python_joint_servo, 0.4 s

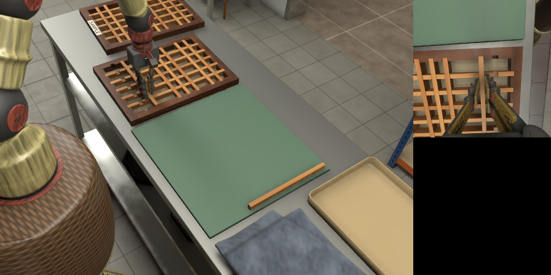R joints -17 37 29 89 -1 26 -54, 563 182 46, -1 -3 -100, -95 31 0, 11. Torso joints 368. Base. Camera -195 -665 1056, 53 41 -74, 64 -77 3
arm.servo_j([-0.301, 0.643, 0.513, 1.551, -0.017, 0.453, -0.935])
arm.gripper.move(0.011)
torso.move(0.368)
base.move(0.000, 0.000, 0.000)

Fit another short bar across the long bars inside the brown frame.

arm.servo_j([-0.302, 0.645, 0.513, 1.549, -0.020, 0.452, -0.931])
arm.gripper.move(0.026)
